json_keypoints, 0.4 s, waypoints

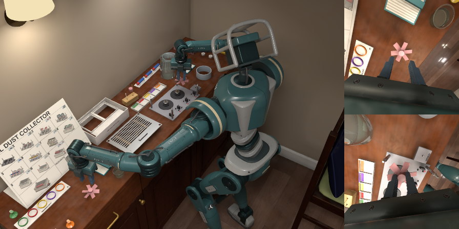R 493 -87 104, -1 0 -100, -78 -62 0, 21. L 299 689 91, 1 0 -100, -89 -45 0, 39. Base. Camera -644 1026 1359, 53 -48 -70, -69 -72 -4
{"right": {"points": [493.4, -87.2, 223.9, 508.5, -74.3, 103.8, 476.7, -99.7, 104.0]}, "left": {"points": [298.7, 689.6, 211.5, 273.2, 676.2, 91.3, 325.7, 702.4, 91.6]}, "base": [0.0, 0.0, 0.000]}

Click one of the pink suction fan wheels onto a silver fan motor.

{"right": {"points": [489.5, -48.5, 192.6, 497.0, -41.3, 72.6, 481.0, -54.1, 72.6]}, "left": {"points": [299.0, 689.2, 211.6, 273.5, 675.5, 91.5, 326.0, 701.6, 91.7]}, "base": [-0.1, 0.2, 0.000]}
